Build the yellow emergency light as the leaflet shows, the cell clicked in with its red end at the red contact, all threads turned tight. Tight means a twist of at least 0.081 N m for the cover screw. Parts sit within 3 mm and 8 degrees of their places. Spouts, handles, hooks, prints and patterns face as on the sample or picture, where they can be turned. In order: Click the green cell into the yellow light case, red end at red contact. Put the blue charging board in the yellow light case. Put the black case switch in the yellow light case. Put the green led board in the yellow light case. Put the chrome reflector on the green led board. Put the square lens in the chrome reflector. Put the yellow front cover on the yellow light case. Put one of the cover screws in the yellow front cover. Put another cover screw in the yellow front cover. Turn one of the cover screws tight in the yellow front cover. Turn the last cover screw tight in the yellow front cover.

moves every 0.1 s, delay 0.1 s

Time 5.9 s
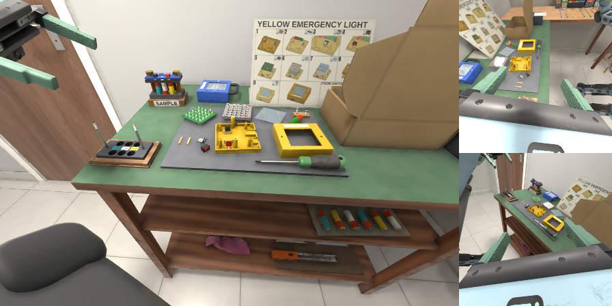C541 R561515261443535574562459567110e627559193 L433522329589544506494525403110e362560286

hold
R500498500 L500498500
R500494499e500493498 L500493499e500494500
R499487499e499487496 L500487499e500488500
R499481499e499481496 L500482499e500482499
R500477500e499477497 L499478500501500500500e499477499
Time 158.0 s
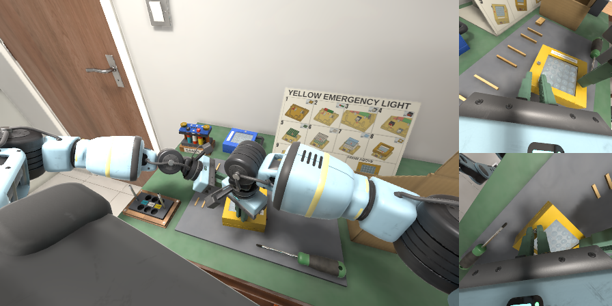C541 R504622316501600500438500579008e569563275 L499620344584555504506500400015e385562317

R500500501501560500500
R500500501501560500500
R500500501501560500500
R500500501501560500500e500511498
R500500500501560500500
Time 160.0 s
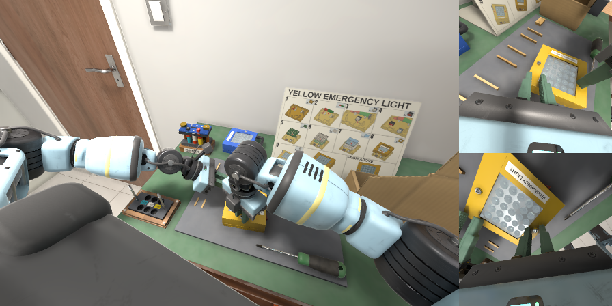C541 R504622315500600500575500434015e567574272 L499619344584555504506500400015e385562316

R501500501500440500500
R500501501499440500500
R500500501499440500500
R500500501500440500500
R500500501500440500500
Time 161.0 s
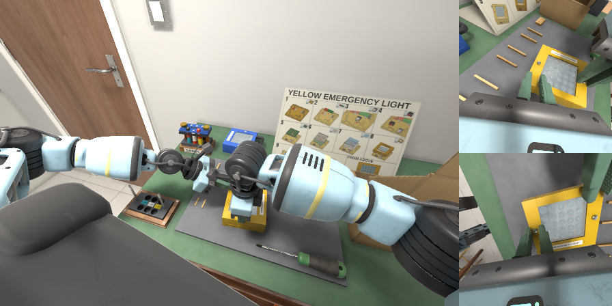C541 R504622316500600500506500600015e569565275 L499619344584555504506500400015e385562317

R500500501500440500500
R500500501500440500500
R500500501499440499500
R500500500499440499500e499499500
R499500500500440500500
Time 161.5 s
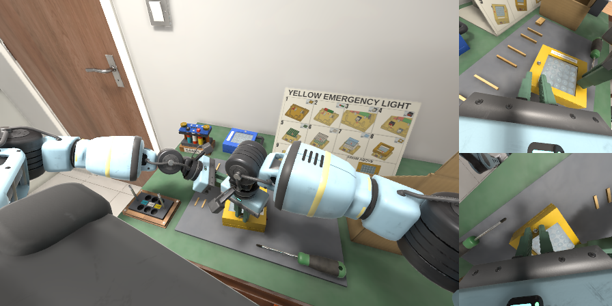C541 R504622316500600500413500549015e569561275 L499619344584555504506500400015e385562317

R500501501500444500500
R501501501500464500500
R500500501499489500493
R500500500500519500500
R500500500500544500486
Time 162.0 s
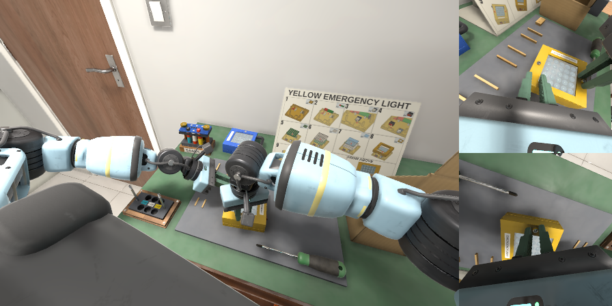C541 R504622316500600500403500476014e569561275 L499620344584555504506500400015e385562317

R500501500500556500500
R500501500500559500500
R500501500500560501500
R499501500500560501500
R499501500501560501500
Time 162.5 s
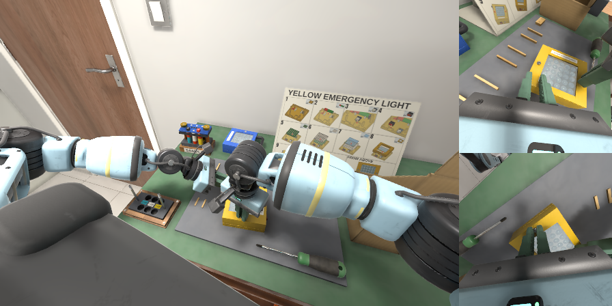C541 R504622316501600500426500567007e569563275 L499620344584555504506500400015e386562317

R499501500501560501500
R499501501501560501500
R499501501501560500500
R499501501501560500500
R499501501501560500500e500511498
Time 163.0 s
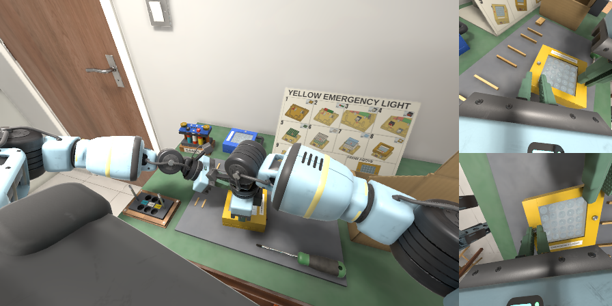C541 R504622316501600499527500596007e568566275 L499620344584555504506500400015e385562317

R500501501501560500500
R500501501501560500500
R500501501501561500500
R500501501501561500500
R500501501501560500500
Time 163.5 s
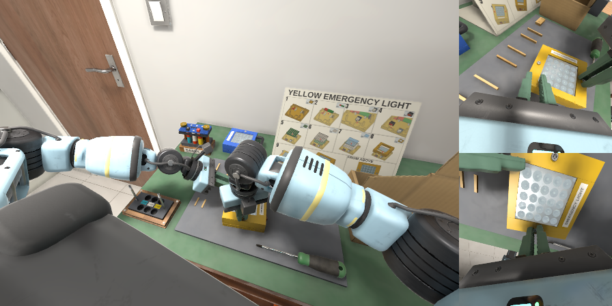C541 R504622315500600499599500517007e568570273 L499619344584555504506500400015e385562316

R500501501501560500500
R501501501501560500500
R501501501500558500500
R501501501500540500500
R501501501500517500500
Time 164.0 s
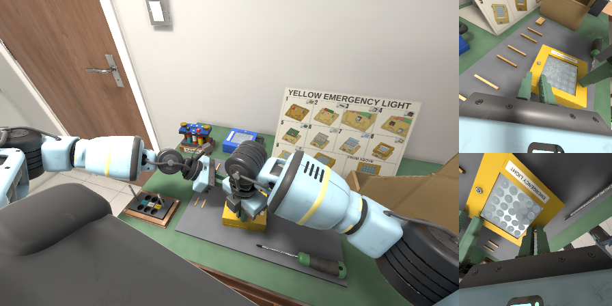C541 R504622315500600500559500419007e567575272 L499619344584555504506500400015e385562316

hold
hold
R501501501500475500510
R501500501500450500508e502493501
R500500501500440500500
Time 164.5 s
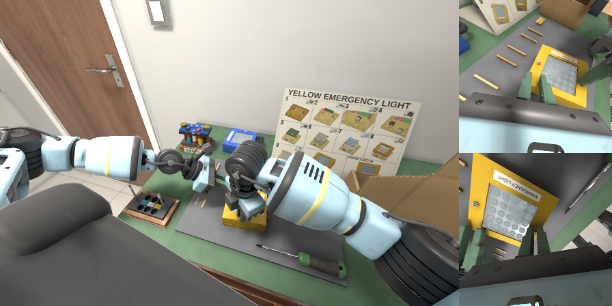C541 R504622316500600500558500419015e567575272 L499619344584555504506500400015e385562316

R499500500500440500500
R500500500500440500500
R500500500499439500500
R500500501499439500500
R499500501500440500500
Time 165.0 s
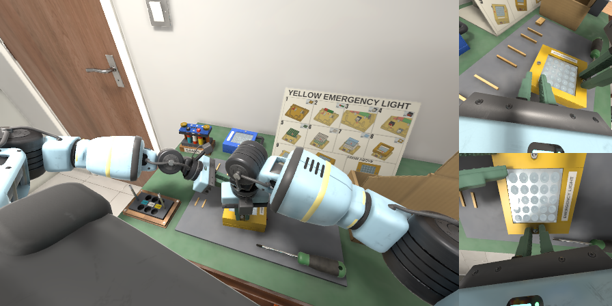C541 R504622316500600500599500516015e568570274 L499620344584555504506500400015e386562317

R500500501500440500500
R500500500500440500500
R500500501500440500500
R500500501500440500500
R500501501499440500500
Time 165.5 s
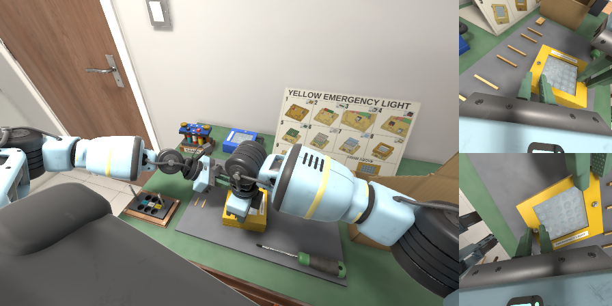C541 R504622316500600500528500596015e569565274 L499620344584555504506500400015e386562317

R500501500499440499500e500498501
R499500501500439500500
R499500501500439500500
R501499501500440500500
R500500500499440500500
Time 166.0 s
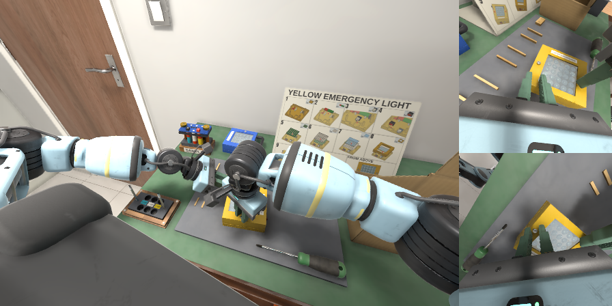C541 R504622316500600501426500567015e569563275 L499619344584555504506500400015e385562316

R500501500499441499500
R500501501500445499500
R500500501500464500500
R500500501500489500493
R500501500500519500500
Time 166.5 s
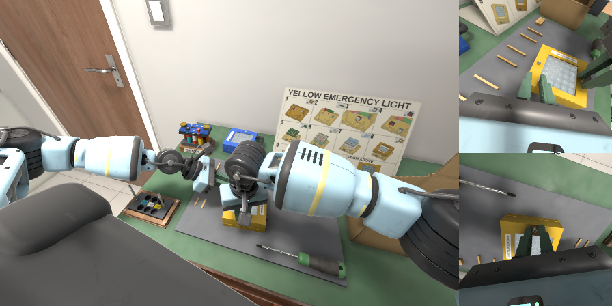C541 R504622316500600501403500477015e569560275 L499619344584555504506500400015e385562316

R500501500500544500487
R500501500500556501500
R500501500500559501500
R500501500500560501500
R500501500500561500500
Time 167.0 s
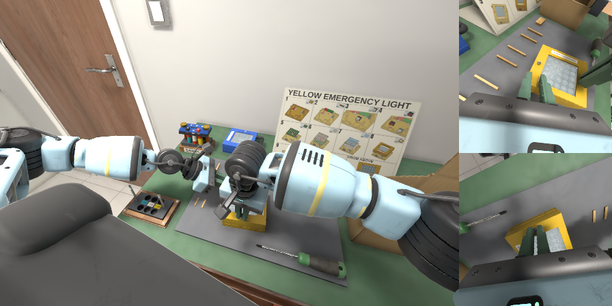C541 R504622316500600500412500548007e569561275 L499619344584555504506500400015e385562316

R500501500500560501500
R500501501500560501500e500510498
R500501501500560500500
R500501501501560500500
R500501501501560500500
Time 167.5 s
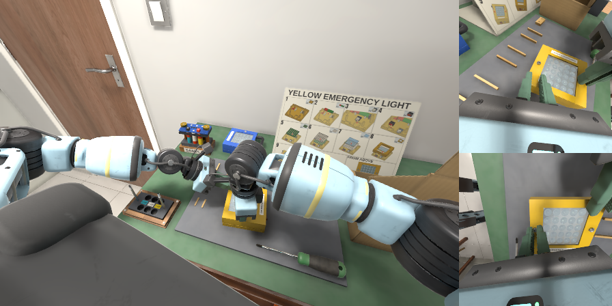C541 R504622316500600500505500600007e569565275 L499619344584555504506500400015e385562317

R500501501501560500500
R500501501501561500500
R500501501501560500500
R500501501501560500500
R500501501500561500500
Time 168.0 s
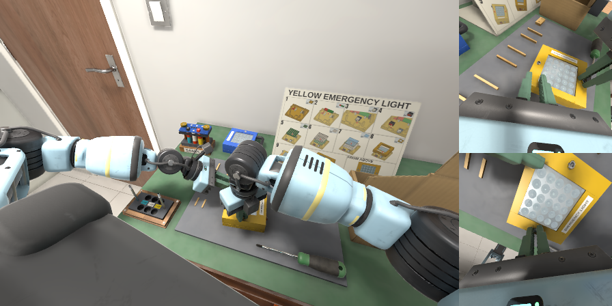C541 R504622315500600500592500539007e568569274 L499619344584555504506500400015e385562317

R500501501500561500500
R500500501500495500500
hold
hold
hold
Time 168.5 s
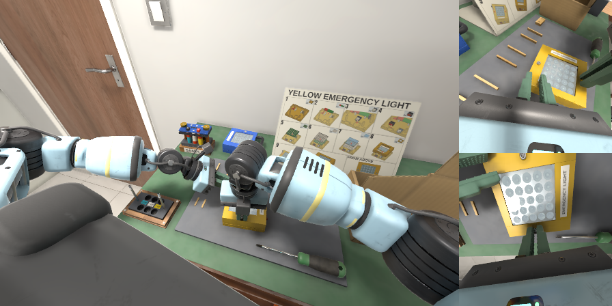C541 R504622315500600500600500497008e568570273 L499619344584555504506500400015e385562316

hold
R499500501500512500500
R499501501500525500500
R500501501501532500500
R500500501500500500500
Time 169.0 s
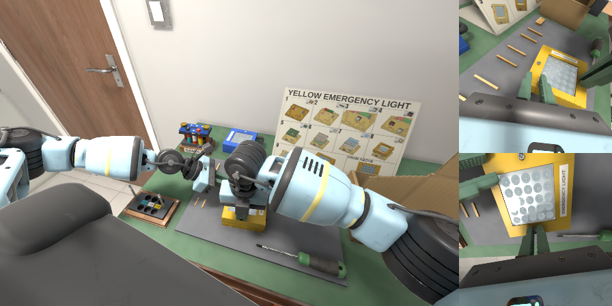C541 R504622315500600500599500483007e568571273 L499619344584555504506500400015e385562317

hold
hold
hold
hold
R499500500500499500510
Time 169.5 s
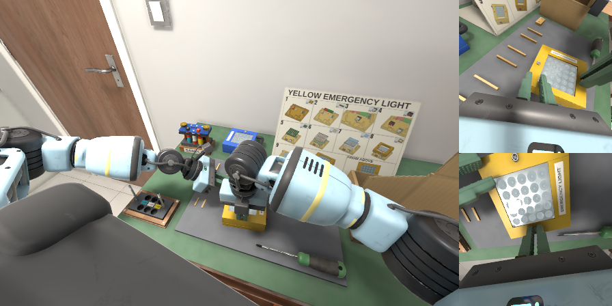C541 R504622316500600500598500483008e568571273 L499619344584555504506500400015e385562316

R499500500500499500508
hold
R501500501
R501500501
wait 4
R500497500 L499503499
R501493500500500500507 L499500499500500502504
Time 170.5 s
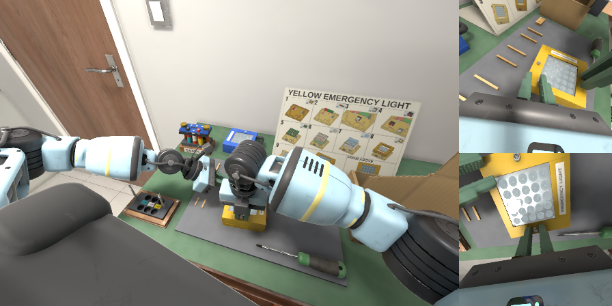C541 R504622316500600500599500484016e568571273 L499619344584555504506500400015e385562316

R504489499502499500500 L498494500
R510486497504498499514 L496487499500500503511
R520484492507497499500 L489483496499500508500
R531485487511495499509 L481483492499500513510
R543488482515492498500 L471484489499500519500
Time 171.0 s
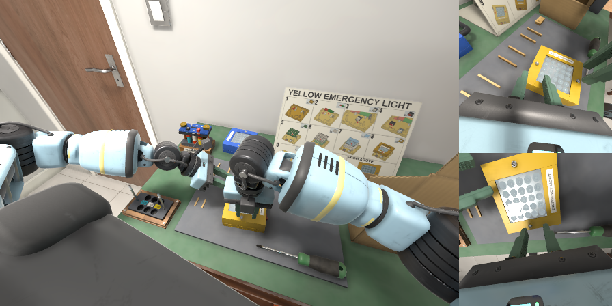C541 R508615314501600506599500486031e574567272 L496615342580560504506499400030e384558315

R550491480518490498500 L463485487499500524500
R547493480518490499500 L461486487499500525500
R541495482515492499500 L465489487499500523500
R530497486511494499500 L473492490499500517500
R519498491507496500500 L483495494499501512500
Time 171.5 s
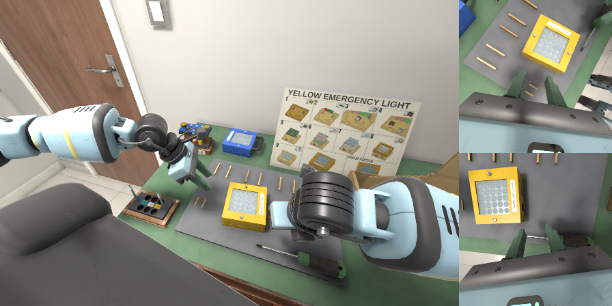C541 R532610304499593536600500502040e603566256 L478607336550586503506500400040e378551311

R508499497 L491498497
R503500500
hold
hold
hold
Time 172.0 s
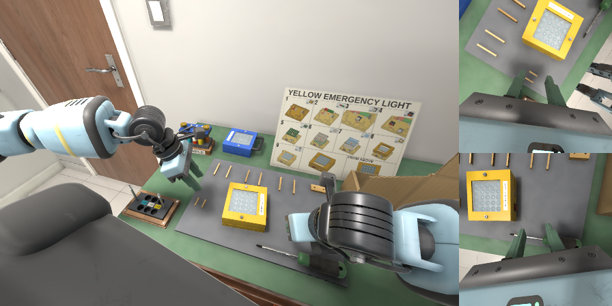C541 R537610301498591542600500506040e610566250 L473605334541591502505500400040e378550310

hold
hold
hold
hold
hold
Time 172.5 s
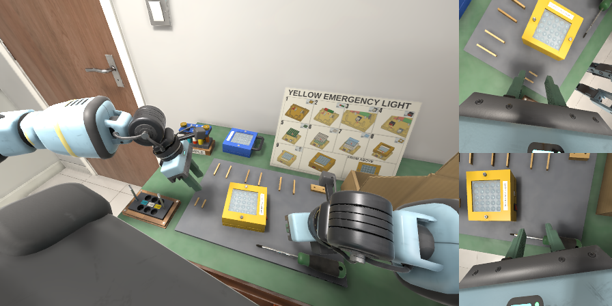C541 R537610301498591542600500506040e609566250 L474606334541591502505500400040e378550310

hold
hold
hold
hold
hold
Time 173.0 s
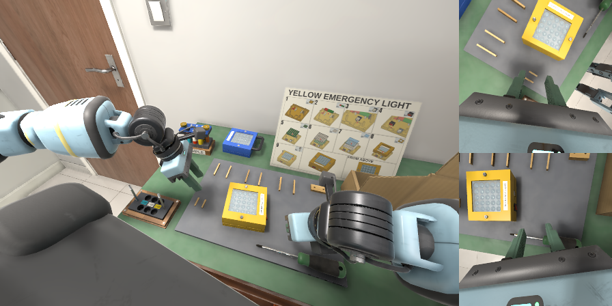C541 R537610301498591542600500506040e609566250 L474606334541591502505500400040e378550310

done
